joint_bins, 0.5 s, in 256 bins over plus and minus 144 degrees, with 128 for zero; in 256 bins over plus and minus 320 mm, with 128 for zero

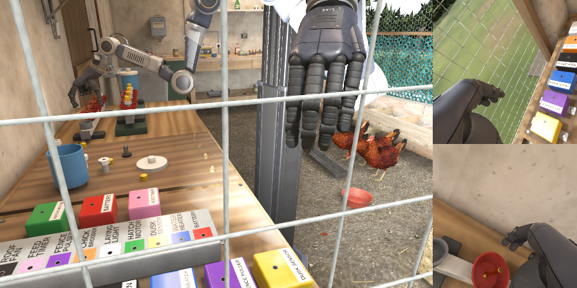R joints 12 22 17 92 -2 -76 -7, 518 -389 967, 0 0 -100, 92 -39 0, 81, tips 15 -2 124, 24 95 126, 6 95 125, -10 40 66, -21 39 59. L joints 100 45 -48 109 38 -97 10, 322 552 1110, 0 0 -100, -77 -64 0, 96, tips 15 12 123, 21 -106 124, 4 -106 125, -13 -107 122, -28 -104 102. Torso joints 704. Base. Camera 578 801 1221, -43 -82 -38, -88 47 -2

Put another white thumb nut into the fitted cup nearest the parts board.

127 129 130 129 127 126 127 217 128 128 128 128 128 128 128 128 128 128 128 128 128 128 128 128 128 128 128 128 128 128 255 128 128 128 128 128 128 128 128 128 128 128 128 128 128 128 128 128 128 128
